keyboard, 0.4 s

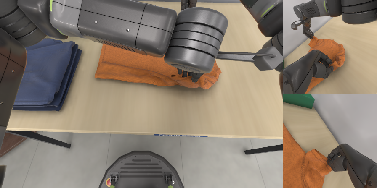R 197 372 601, 0 100 1, -46 -1 89, 0, tips 16 50 121, 21 58 126, 4 52 124, -13 49 122, -27 51 109. L 152 333 228, 14 99 -10, -35 -4 -94, 0, tips 17 -46 121, 22 -59 126, 4 -53 123, -13 -51 122, -28 -52 110. Base. Head 0 52. Camera 434, 0 88 47, 100 0 0

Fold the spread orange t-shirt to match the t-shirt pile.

L> d1 r17 w24 q7
